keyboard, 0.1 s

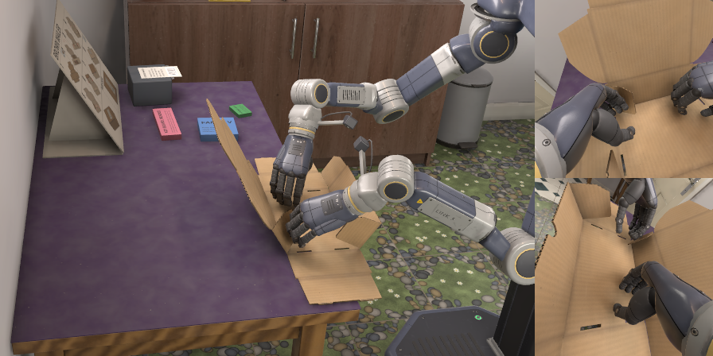R 123 859 1366, 0 100 0, -27 0 -96, 29, tips 15 23 123, 20 67 124, 4 68 124, -13 71 122, -28 73 110. L 141 829 1209, -13 87 48, 96 -1 26, 35, tips 15 -21 124, 21 -70 125, 4 -72 125, -13 -73 122, -28 -75 109. Base. Camera 876, 3 51 86, 100 -7 0

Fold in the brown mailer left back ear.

R> x15 L> a7 f4 w5 k1 q1
